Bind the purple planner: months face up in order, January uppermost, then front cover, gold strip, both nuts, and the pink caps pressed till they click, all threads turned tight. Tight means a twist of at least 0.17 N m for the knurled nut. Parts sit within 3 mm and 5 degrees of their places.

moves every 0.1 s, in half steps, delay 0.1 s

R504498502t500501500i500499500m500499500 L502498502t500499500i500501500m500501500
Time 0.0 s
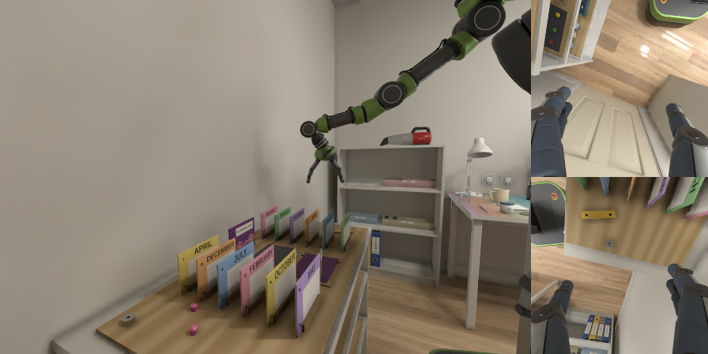C507 R567533520500600500401500516126t500425646i512574647m488574647e630447506 L579533294500600500599500484126t500575645i512426647m488426647e632458345

R498500504500498504500t500509500i500491500m500491500 L498498502498504504500t500495500i500505500m500505500
R489502507503494512500t500512500i500488500m500488500 L492496499493508509500i500505500m500505500
R473506513506484526500t500511500i500489500m500489500 L484492502484520520500t500495500i500505500m500505500
R460508520512472539500t500510499i500490499m500490499 L476482506475532529500t500499500i500501500m500501500
R460504522518460544500t500511500i500489500m500489500 L491466531471544531500t500492502i500506501m500506501
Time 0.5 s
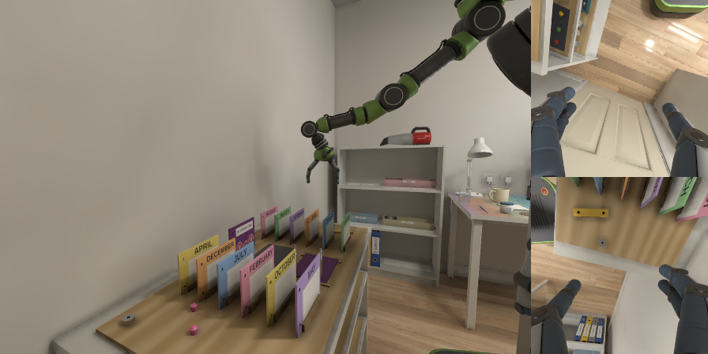C507 R563534521491600502401491510106t500438646i512561647m488561647e631449506 L576532294493600495597505477120t500569646i512432647m488432647e634460347

R476494518522450544500t500511500i500489500m500489500 L512446559468552525500t500499500i500500499m500500499
R501484510528444538500t500512500i500488500m500488500 L538434585469556515500t500493501i500505501m500505501
R526474502531438531500t500511500i500489500m500489500 L554428599470554505500t500503499i500499500m500499500
R552466495534436521500t500511500i500489500m500489500 L562428605474552498500t500502499i500499500m500499500
R573460487537434513500t500504500i500497500m500497500 L565432608477552492500
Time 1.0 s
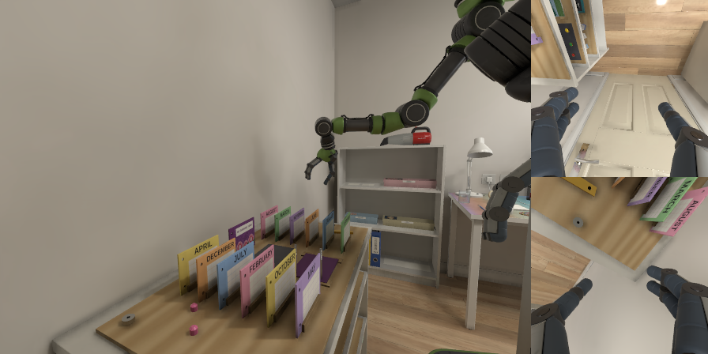C507 R560532524461592509412465468072t500455646i512544647m488544647e649466500 L580520308475595480580509441114t500566646i512435647m488435647e655477366

R589458482541434506500t500516498i500488499m500488499 L565434608479550488500
R604456476542434498500t500502500i500498500m500498500 L565436608479550486500
R614454471543436492500t500514498i500488499m500488499 L563436611481552486500
R622452468545440486500t500496500i500502500m500502500 L561438613480554484500
R626452468545442484500t500496500 L555438615480556482500
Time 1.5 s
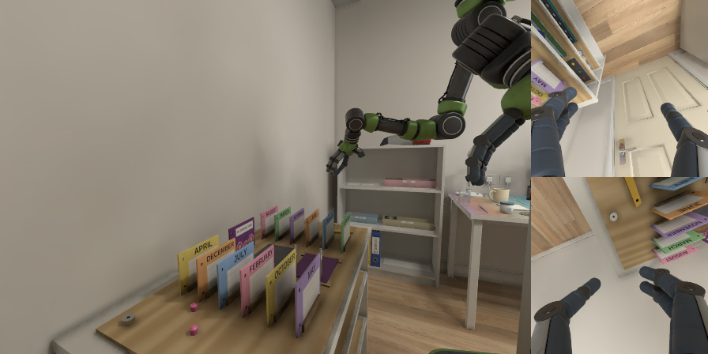C507 R580522520454588514440481422049t500468645i512534646m488534646e678480493 L594506331474593475552491415117t500568646i512434647m488434647e677483380

R625452466544444480500 L549438616478558482500
R625452464544444476500 L543438616478560482500
R623452460544444474500 L537438619478564482500
R617452459546444472500 L528438622478566484500
R608450458546442472500 L522440624479566486500
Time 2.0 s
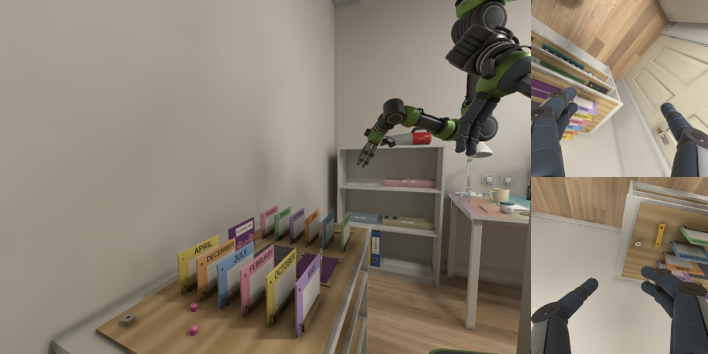C507 R607512512460588525478518404059t500461645i512538646m488538646e707483491 L603492356474592471508472404117t500568646i512434647m488434647e693483381

R598450455546442474500 L513444619479562490500
R586450452544440476500 L510454608483554494500
R573450447542440478500 L506466582487540495500
R561450442542438480500 L503480552494524497500
R550448435543438484500 L500490526498512498500
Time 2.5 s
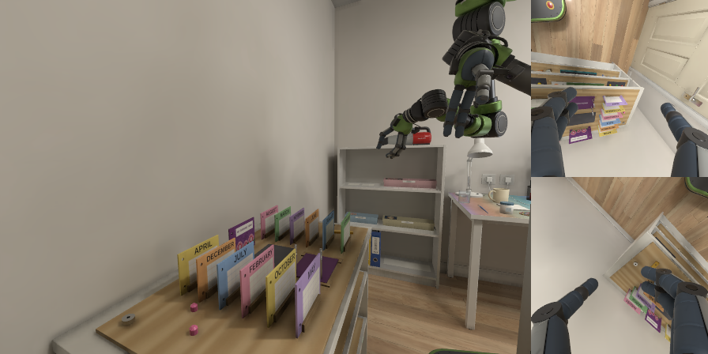C507 R627500502463585538526549417059t500461645i512538646m488538646e727479502 L606482379467589469469459414117t500568646i512434647m488434647e696482376

R539448426541436488500
R532448415540434494500
R527448405538432498500
R525450401534436501500
R521456408528446503500
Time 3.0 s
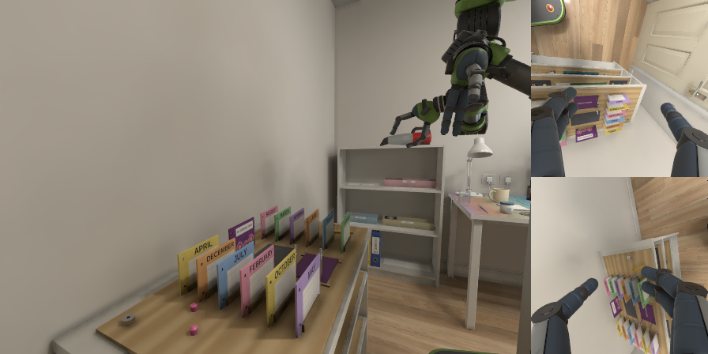C507 R634489485448575541561567457059t500461645i512538646m488538646e727475519 L606481381467589470466459415117t500568646i512434647m488434647e695483376

R517466426518460504500
R511480451510474503500
R506490475
R503496490
hold
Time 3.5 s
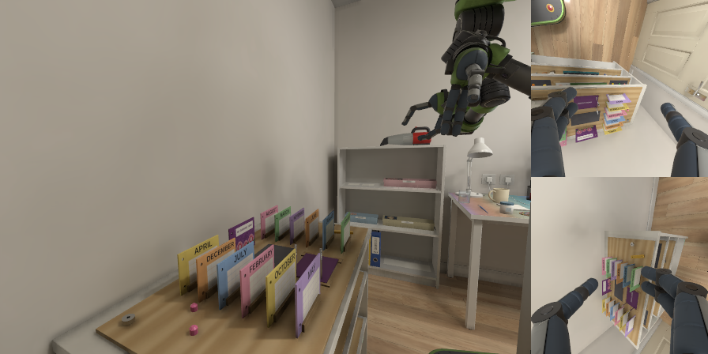C507 R636483473437569536567571481059t500461645i512538646m488538646e718475526 L606481381467590470466459415117t500568646i512434647m488434647e695483376

R502500498500500500500
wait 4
L504498498
R504498500
hold
hold
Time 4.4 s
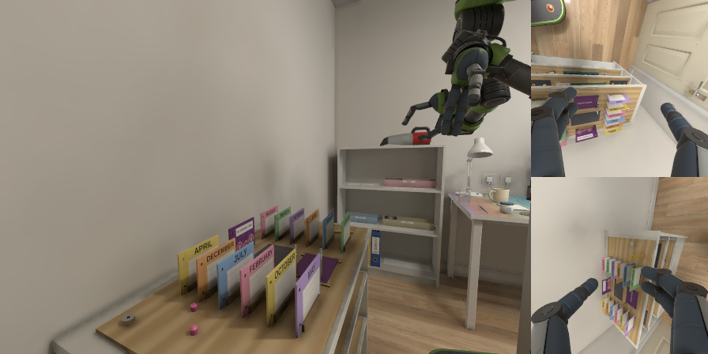C507 R636483473437569536567571481059t500461645i512538646m488538646e718475525 L606481381467590470466459415117t500568646i512434647m488434647e695483376

hold
hold
B503504497
B509512492
B516522486
B522531480
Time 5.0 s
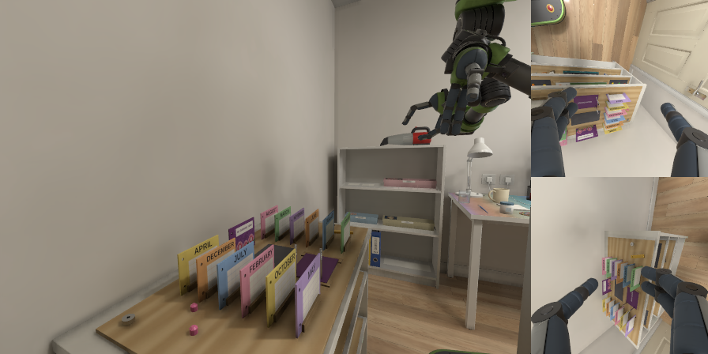C507 R636483473437569537567572480059t500461645i512538646m488538646e717475524 L605481381466589470465459416117t500568646i512434647m488434647e693483375

B528538475
B533544470
B536549467
B539553465
R500500502 B541555463
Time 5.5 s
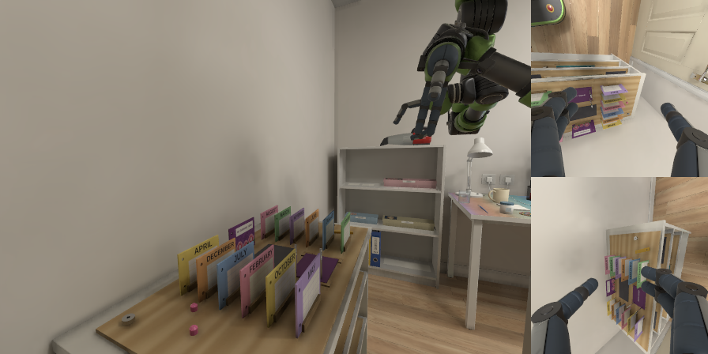C507 R621483461441569542565571474059t500461645i512538646m488538646e707475506 L581481373464590474458459419117t500568646i512434647m488434647e669482360

B542556462
B542555462
B540553464
B537549467
B533545470
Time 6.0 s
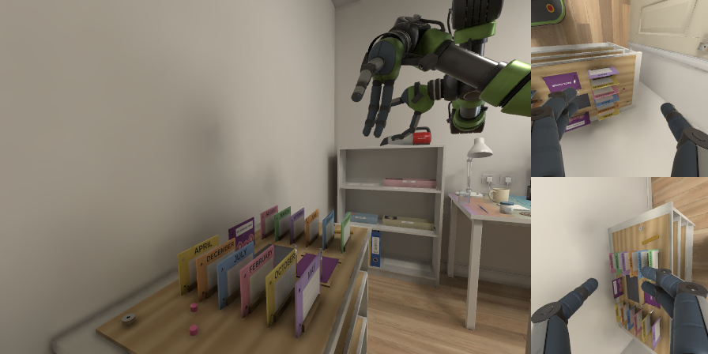C507 R599483449448569550561571466059t500461645i512538646m488538646e691475482 L547481367461590479447459426117t500568646i512434647m488434647e633483342

B528539474
B523531479
B517523485
B510514490
hold
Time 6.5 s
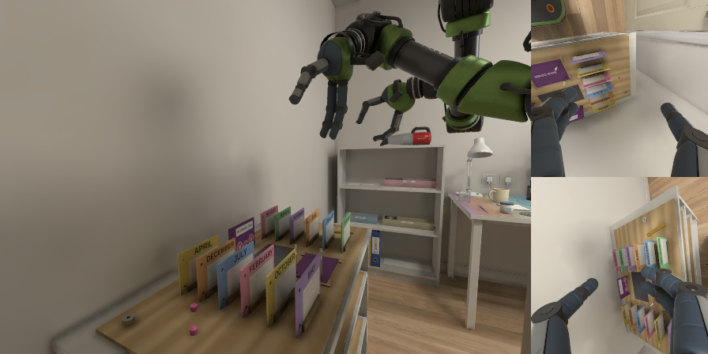C507 R583483443452569555558571460059t500461645i512538646m488538646e678475468 L524481366459590483441460430117t500568646i512434647m488434647e608482333

hold
B500500500
R504502500 L504502500
R497512497e501512497 L497512499e499512503
R494524496e500524500 L494526496e498524501
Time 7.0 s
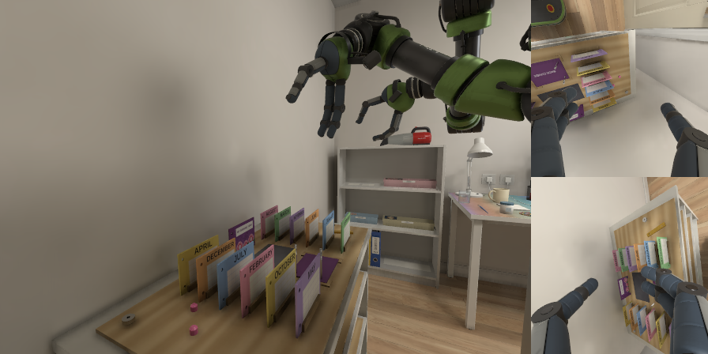C507 R584483443452569555557572460059t500461645i512538646m488538646e677475467 L524481367459589483440459431117t500568646i512434647m488434647e606482333

R497536497e500540500 L497538497e499540503
R500546500e500548500 L499548498e500548500
R504558500e501552502 L503558501e503552497
R504562500e501552502 L504562500e505552496
R504560500e501552502 L504558500e503552497
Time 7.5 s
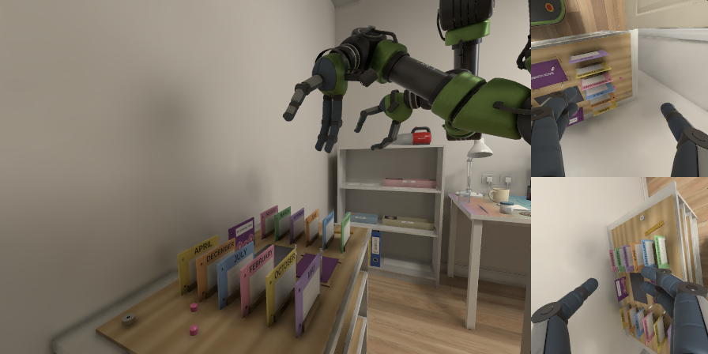C507 R582491443453569555557571460059t500461645i512538646m488538646e677483467 L523490366459590483440459431117t500568646i512434647m488434647e606490333

R502556499e500552500 L502556499e501552497
R499552498e500552500 L499550498e498552501
R499552498e500552500 L499550498e500552500
R501552497e500552500 L502550499e500552500
R502550499e500552500 L502550499e500552500
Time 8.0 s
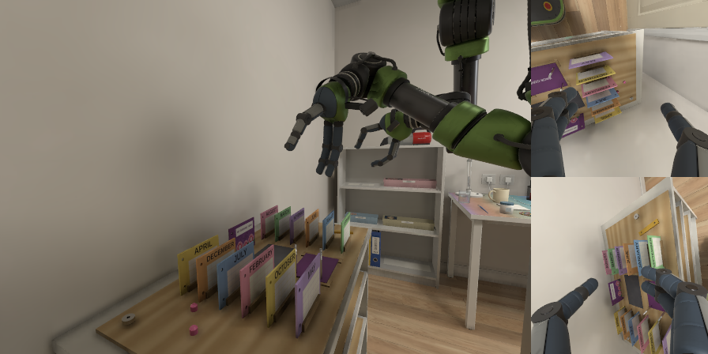C507 R583504443453569555557571460059t500461645i512538646m488538646e677494467 L523502366459590483440459431117t500568646i512434647m488434647e607501332

R502550499e500552500 L502550499e500552500
R502550499e500552500 L502550499e500552500
R502552499e500552500 L502552499e500552500
R502550499e500552500 L502552499e500552500
R502548499e500552500 L502550499e498552501
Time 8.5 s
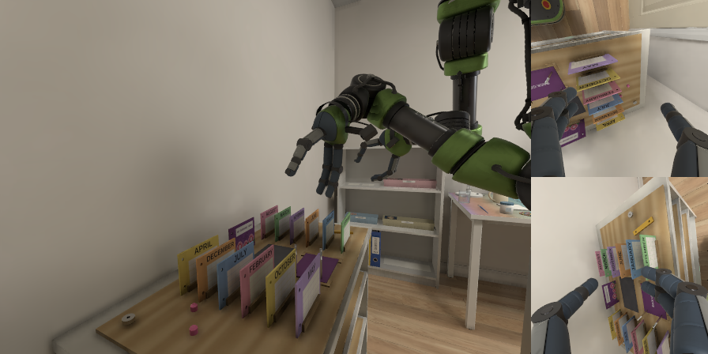C507 R583515443453569555557571460059t500461645i512538646m488538646e677505467 L523513367459590483440459431117t500568646i512434647m488434647e607513332

R502548499e499552498 L502550499e498552501
R502552499e499552498 L502550499e500552500
R502552499e499552498 L501550497e500552500
R500550500e499552498 L499550498e498552501
R500544500e499554498 L499544498e497552503
